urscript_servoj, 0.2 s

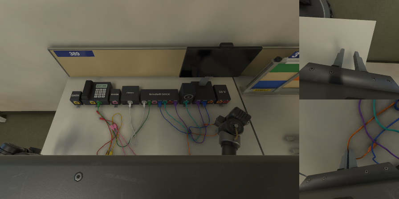R joints -1 0 21 94 22 -93 -9, 364 -409 32, 0 0 -100, 56 83 0, 2. L joints -3 -6 64 108 3 -101 -77, 194 530 76, 0 0 -100, 17 99 0, 30. Torso joints 900. Base. Head 0 60. Camera 117 0 829, 50 0 -87, 0 -100 0
servoj([-0.0237, 0.0064, 0.3651, 1.6360, 0.3915, -1.6190, -0.1597]) # right
rq_move(249) # right
servoj([-0.0587, -0.1004, 1.1131, 1.8769, 0.0583, -1.7597, -1.3460]) # left
rq_move(186) # left
set_torso([0.900])
set_base([0.000, 0.000, 0.0000])
set_head([0.0006, 1.0464])

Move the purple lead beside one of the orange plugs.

servoj([-0.0071, 0.0133, 0.4807, 1.6106, 0.3571, -1.6126, -0.2417]) # right
rq_move(255) # right
set_base([0.000, 0.000, 0.0001])
set_head([0.0005, 1.0441])
